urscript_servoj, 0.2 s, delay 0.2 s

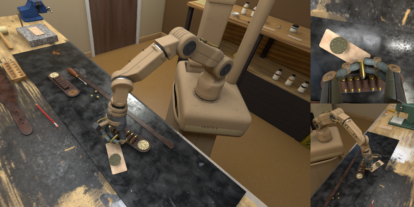R joints 57 52 71 -6 52 48, 318 -360 31, 20 -13 -97, -55 -84 0, 7, tips 0 -12 108, 10 9 110, -10 10 108. Torso joints 506. Camera 714 -256 583, -74 5 -67, -3 99 11
servoj([0.9956, 0.9158, 1.2348, -0.1027, 0.9017, 0.8319])
rq_move(238)
set_thumb([0.000, -0.012, 0.108])
set_index([0.010, 0.009, 0.110])
set_middle([-0.010, 0.010, 0.108])
set_torso([0.506])

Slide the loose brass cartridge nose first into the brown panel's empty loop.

servoj([1.0045, 0.9269, 1.2641, -0.0866, 0.8515, 0.8585])
rq_move(255)
set_thumb([0.000, -0.008, 0.106])
set_index([0.010, 0.004, 0.107])
set_middle([-0.010, 0.006, 0.106])
